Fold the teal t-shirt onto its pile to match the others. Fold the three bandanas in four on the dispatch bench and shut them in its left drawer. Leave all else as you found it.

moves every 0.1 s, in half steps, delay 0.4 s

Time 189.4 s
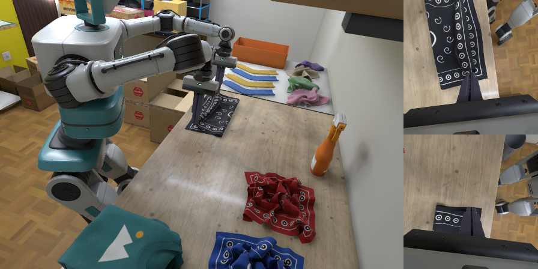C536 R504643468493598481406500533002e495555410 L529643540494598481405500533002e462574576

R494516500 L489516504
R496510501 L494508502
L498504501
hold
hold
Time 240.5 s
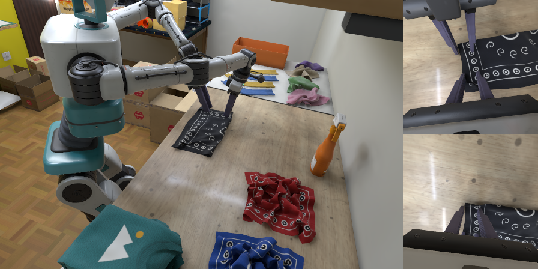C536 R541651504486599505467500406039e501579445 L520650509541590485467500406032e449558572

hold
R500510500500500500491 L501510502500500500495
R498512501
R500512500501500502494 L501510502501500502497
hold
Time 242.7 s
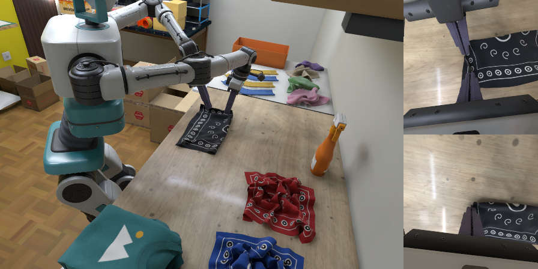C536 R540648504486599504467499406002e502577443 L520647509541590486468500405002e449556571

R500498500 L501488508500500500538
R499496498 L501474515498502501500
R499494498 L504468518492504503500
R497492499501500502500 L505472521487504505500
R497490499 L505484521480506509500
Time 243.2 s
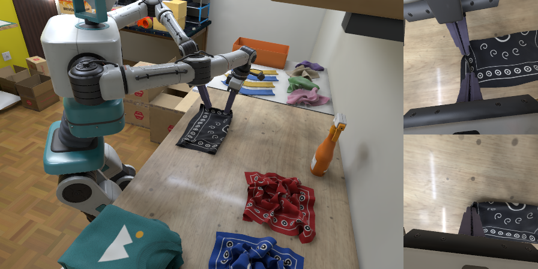C536 R540648504485599504467499406002e502577443 L520647509541590486467500405002e449556571

R499490496 L505492520472508512500
R499490496 L507496519466510512500
R497488497501500502500 L507496521466510512500
R495488498 L505494521467510514500
R497488497501500502500 L506494517467510514500
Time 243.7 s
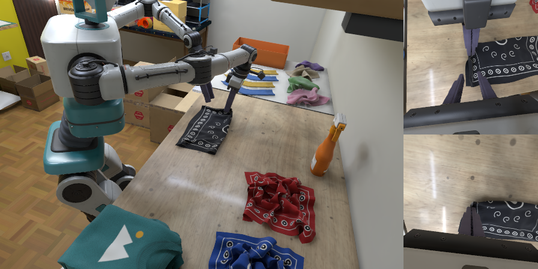C536 R540646503485599505467500406002e503576442 L521640514535590473464487408040e443558578

R497488497 L507496514469506513500
R497488499501500502500 L508498510472500516500
R497488497 L507500502475492519500
R497488497503500501500 L509502495478484522500e516512490
R497488497 L510502492481480524500
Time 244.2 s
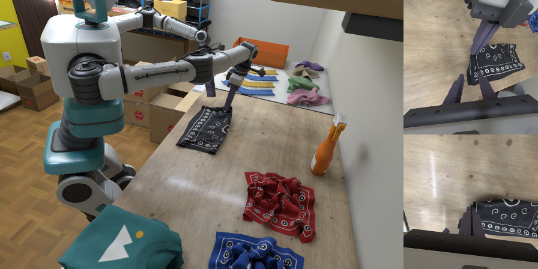C536 R539642502484599505467500406002e504574440 L523638520521580444460454420040e439573584

R497488497501500502500 L509502490481480526500
R497488497 L508504493481480526500
R497490499501500502500 L511502494481482524500
R497490499 L511502494484484520500e505534490
R499492498 L509502495487486517500e502536493
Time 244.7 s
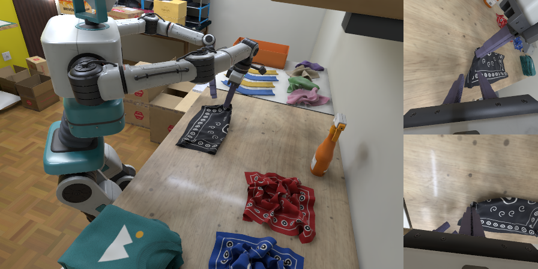C536 R538639502483598507467501406002e504573437 L525638519514569429481431430040e443580582

R499494498 L505504496489488512500e501524497
R497496499 L503502497493492509500
hold
hold
L500500500500500500500
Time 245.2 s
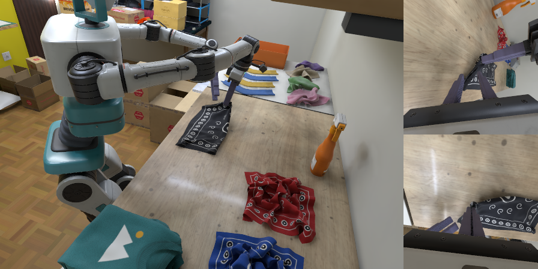C536 R537636501482598507467500406002e505571437 L528639518512560421506420440040e445587579

hold
R500498500
R496484501
R491468503
R487456505
R487454505499500503500
R487456505
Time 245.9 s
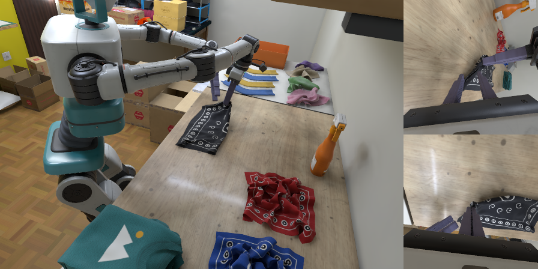C536 R537635501482598507467500406002e505571436 L528639517513558420510419442040e445589579

R489462504
R494476502
hold
hold
hold
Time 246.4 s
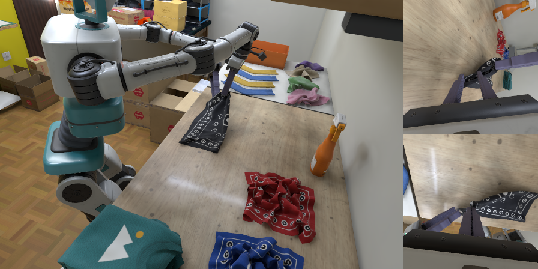C536 R534624502481598506467500406002e504566437 L528639517513558420509419442040e445589579

hold
hold
hold
hold
hold
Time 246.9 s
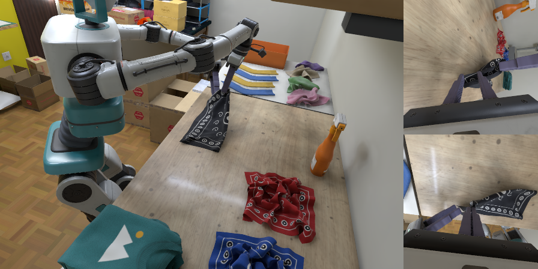C536 R533622502481598506467500406002e503564437 L528639517513558420509419442040e445589579

hold
hold
hold
hold
L501500502499502496536
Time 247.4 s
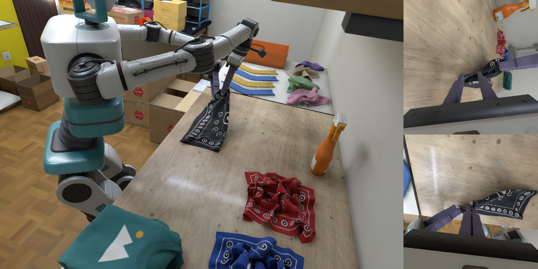C536 R533622503481598506467500406002e503564437 L528639517513558420509419442040e445589579

L500498506499506492500
L499498509500510489500
L500496511501512485500
L498496513502516480500
L498496518502518476500
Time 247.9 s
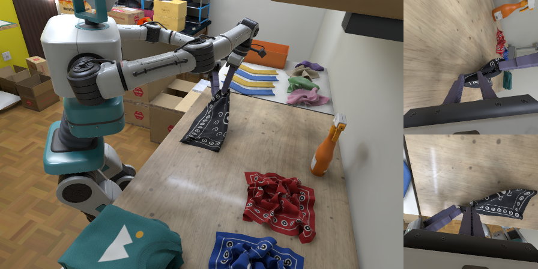C536 R533622502481598506467500406002e503564437 L528639518513558419507418443040e445589579

L498494518501520474500
L498494520501522474500
L499494515503522471500
L498496513503522471500
L498498507501524472500
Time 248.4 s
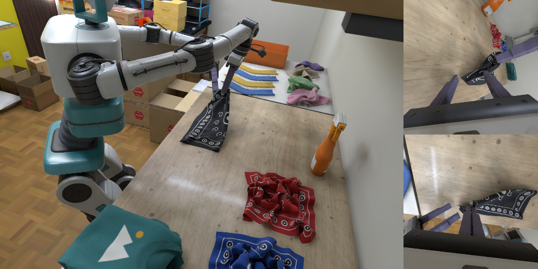C536 R533622502481598506467500406002e503564437 L528638522512557418484420442076e445590579

L502502499501524472500
L503502497503522471500
L502502499503522471500
L501502497503522471500
L503504497501522472500
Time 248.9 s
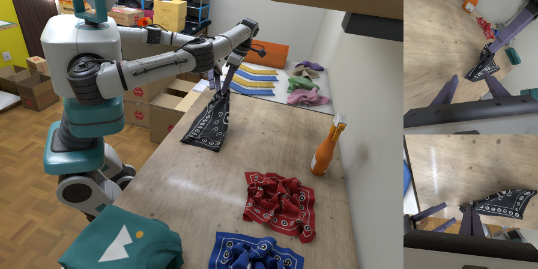C536 R533622503481598506467500406002e503564437 L527637525509555417452429448076e446592577

L504502499501522472500
L501502497503522471500
L501502497503522471500
L502502499503522471500
L502502499501522472500
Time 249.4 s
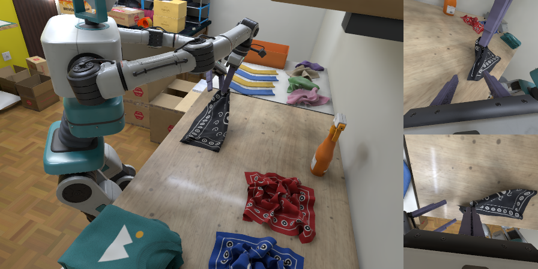C536 R533622502481598506467500406002e503564437 L528637524506554416425447460076e449594574

L504502499501522472500
L501504497501522474500e512494485
L501502497502520476500
L502500499503516478500
L502502499502514482500
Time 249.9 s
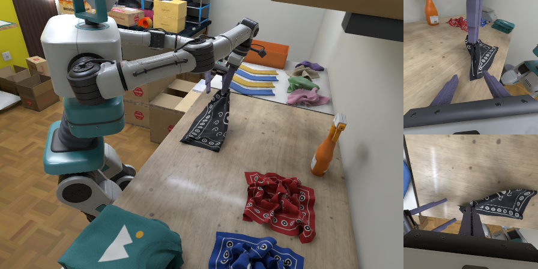C536 R533622503481598506467500406002e503564437 L528638524503555416407471478076e452594571

L502502499502510487500
L502502499501506491500
hold
hold
hold
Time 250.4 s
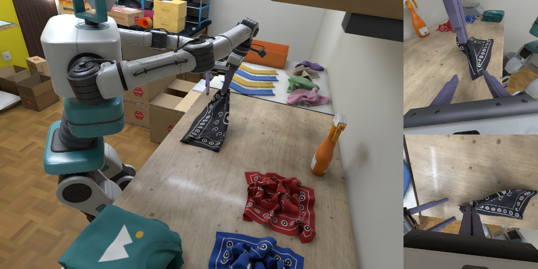C536 R533622503481598506467500406002e503564437 L529638524500556417401491493076e455594567

L496504489
L492508477
L489510468
L487512462
L485514458
L486514460
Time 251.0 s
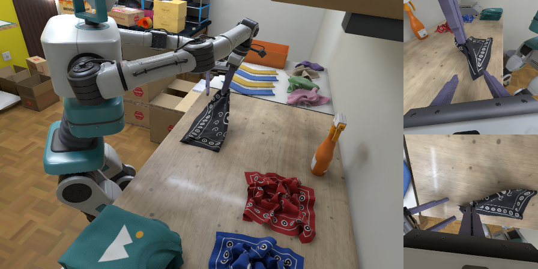C536 R533622502481598506467500406002e503564437 L529639523501556417400493495076e454594568

L491512467e494504506
L491510475
L495504485
hold
hold
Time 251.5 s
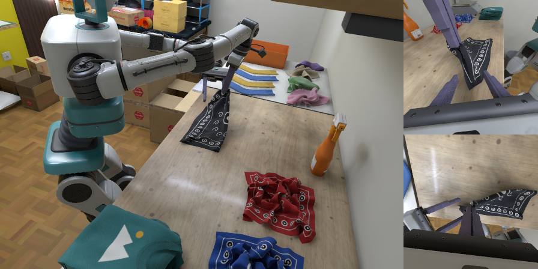C536 R533622502481598506467500406002e503564437 L525642512501556417400493495076e450598572

hold
L500498500500502500491
hold
hold
hold
L500500500500500500491
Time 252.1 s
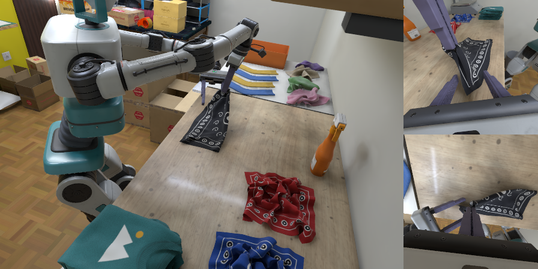C536 R533622502481598506467500406002e503564437 L524644509501556417400493495076e449598572

hold
L500500500500500500491
hold
L500500500500500500491
hold
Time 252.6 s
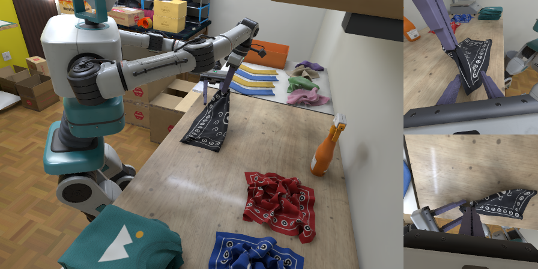C536 R533622503481598506467500406002e503564437 L524643509500556417400493496058e450598572

L500502500500500500491
hold
L500500500500500500491
hold
L500500500500500500491
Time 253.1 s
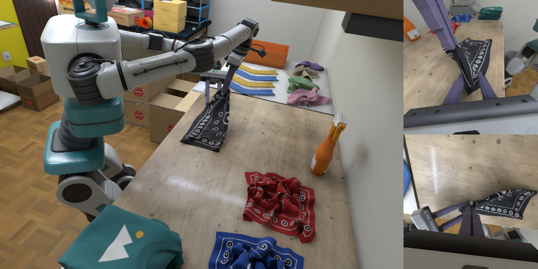C536 R533622502481598506467500406002e503564437 L524643509500556417400493496040e450598572

L500500500
L500500500500500500494
hold
hold
hold
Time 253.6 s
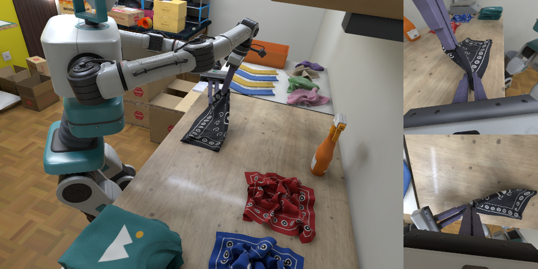C536 R533622502481598506467500406002e503564437 L524643509500556417400493496013e450598572

L500500500500500500495
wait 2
R499498498500504500500 L501498502
R499496498500506500500 L501494504501500497500
R497494499500506500500 L501488504502502495500
R498492501500508500500 L499486504502504495500
R497490499499512498500 L500484506502504495500
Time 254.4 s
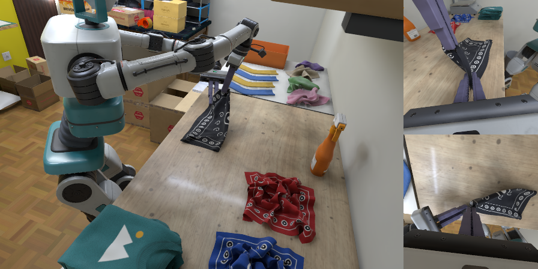C536 R533622502481598506467500406002e503564437 L524643509500556417400493496010e450598572

R497488499499514498500 L503482508504504494500
R497486497500514500500 L501478510506504494500
R497486497500516500500 L501476510506504492500
R495486498500518500500 L502474512505504490500
R495484498499520498500 L502470512505506490500
